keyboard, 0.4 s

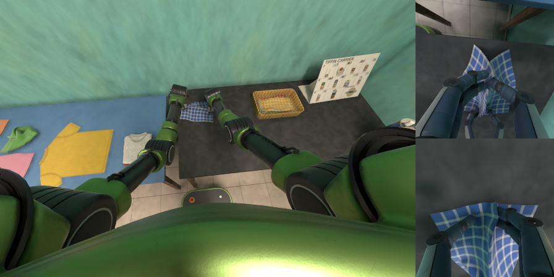R 18 848 645, 0 100 -2, 10 -1 -99, 33, tips 0 -25 146, 12 25 146, -12 24 146. L -158 777 612, 0 100 3, -10 -3 99, 0, tips 0 11 143, 12 -2 144, -12 0 145. Base. Camera 867, 0 90 43, 100 0 0

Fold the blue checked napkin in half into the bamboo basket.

R> d1 r1 s1
